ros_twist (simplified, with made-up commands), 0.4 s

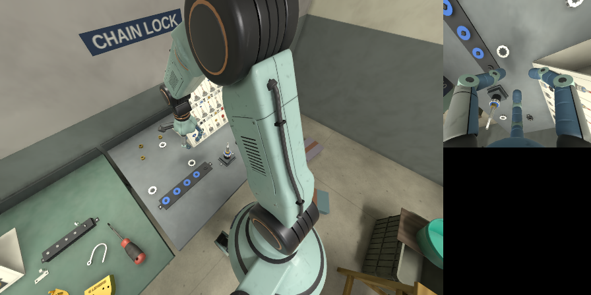R 423 -43 125, -1 -1 -100, 60 -80 0, 46, tips 0 -31 146, 27 16 146, -27 15 147. Base. Camera 23 159 672, 41 -41 -82, -71 -71 0

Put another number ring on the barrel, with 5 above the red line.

twist: {linear: {x: 0.200, y: 0.115, z: -0.104}, angular: {x: 0.02, y: -0.01, z: 0.31}}
gripper: {position: 0.046}
thumb: {thumb_x: 0.000, thumb_y: 0.000, thumb_z: 0.000}
index: {index_x: 0.000, index_y: 0.000, index_z: 0.000}
middle: {middle_x: 0.000, middle_y: 0.000, middle_z: 0.000}
cmd_vel: {linear: {x: 0.000, y: 0.000}, angular: {z: 0.000}}
